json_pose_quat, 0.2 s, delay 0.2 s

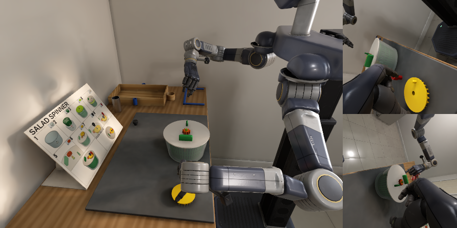R 448 -65 225, 39 19 -90, -45 89 -1, 26, tips 15 19 125, 15 75 125, 6 43 74, -10 40 66, -21 39 59. L 430 371 71, 38 -13 -91, 31 95 -1, 67, tips 15 9 124, 15 -102 125, 6 -44 74, -10 -40 66, -21 -39 60. Base. Camera 408 833 637, 11 -85 -51, -99 -12 -2
{"right": {"position": [0.448, -0.065, 0.225], "rotation": [0.218, -0.228, 0.948, 0.048], "gripper": 0.026, "thumb": [0.015, 0.019, 0.125], "index": [0.015, 0.075, 0.125], "middle": [0.006, 0.043, 0.074], "ring": [-0.010, 0.040, 0.066], "little": [-0.021, 0.039, 0.059]}, "left": {"position": [0.430, 0.371, 0.071], "rotation": [0.203, 0.152, 0.967, -0.037], "gripper": 0.067, "thumb": [0.015, 0.009, 0.124], "index": [0.015, -0.102, 0.125], "middle": [0.006, -0.044, 0.074], "ring": [-0.010, -0.040, 0.066], "little": [-0.021, -0.039, 0.060]}, "base": [0.000, 0.000, 0.000]}

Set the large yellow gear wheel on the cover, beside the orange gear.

{"right": {"position": [0.453, -0.158, 0.240], "rotation": [0.222, -0.139, 0.965, 0.024], "index": [0.016, 0.075, 0.125], "ring": [-0.010, 0.040, 0.065]}, "left": {"position": [0.430, 0.370, 0.066], "rotation": [0.210, 0.165, 0.963, -0.037], "thumb": [0.015, 0.010, 0.124], "index": [0.015, -0.103, 0.125], "ring": [-0.010, -0.041, 0.065]}}
